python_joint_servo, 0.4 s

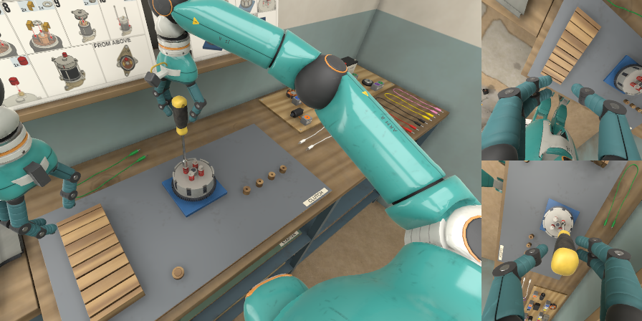R joints 117 35 -69 49 -83 107 -164, 592 -88 313, -1 -1 -100, 90 45 -1, 42, tips 0 -30 146, 12 29 146, -12 29 146. L joints 100 64 -53 97 -79 110 -2, 479 209 292, 0 0 -100, 50 -87 0, 30, tips 0 24 145, 12 -23 147, -12 -23 147. Torso joints 455. Base. Camera 130 133 692, 50 -47 -73, -60 -79 9
right.servo_j([2.046, 0.604, -1.203, 0.863, -1.452, 1.864, -2.868])
right.gripper.move(0.042)
right.move_thumb(0.000, -0.030, 0.146)
right.move_index(0.012, 0.029, 0.146)
right.move_middle(-0.012, 0.029, 0.146)
left.servo_j([1.742, 1.124, -0.932, 1.691, -1.374, 1.913, -0.039])
left.gripper.move(0.030)
left.move_thumb(0.000, 0.024, 0.145)
left.move_index(0.012, -0.023, 0.147)
left.move_middle(-0.012, -0.023, 0.147)
torso.move(0.455)
base.move(0.000, 0.000, 0.000)

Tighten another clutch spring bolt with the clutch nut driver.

right.servo_j([2.049, 0.598, -1.206, 0.847, -1.456, 1.862, -2.873])
right.gripper.move(0.034)
right.move_thumb(0.000, -0.026, 0.146)
right.move_index(0.012, 0.025, 0.146)
right.move_middle(-0.012, 0.025, 0.146)
left.move_index(0.012, -0.022, 0.147)
